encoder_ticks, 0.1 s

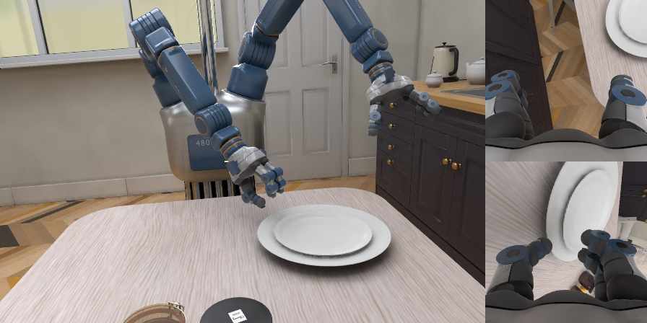R joints -11 76 6 78 -23 -4 -18, 616 125 831, 46 50 -73, 50 54 68, 36, tips 0 -30 116, 15 28 118, -15 28 118. L joints 9 36 -32 100 -87 -14 135, 547 469 964, 60 15 -79, -14 -95 -29, 115, tips 0 72 116, 15 -71 117, -15 -71 117. Torso joints 213. Camera 1387 54 1139, -96 3 -28, 5 100 -7
1923,2911,2112,2934,1783,2002,1848,36,0,-30,116,15,28,118,-15,28,118,2154,2461,1684,3189,1056,1894,3578,115,0,72,116,15,-71,117,-15,-71,117,213

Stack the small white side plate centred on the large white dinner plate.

1940,2831,2109,3046,1780,1965,1845,36,0,-30,116,15,28,118,-15,29,117,2154,2461,1684,3189,1057,1894,3578,114,0,72,116,15,-71,117,-15,-71,117,213
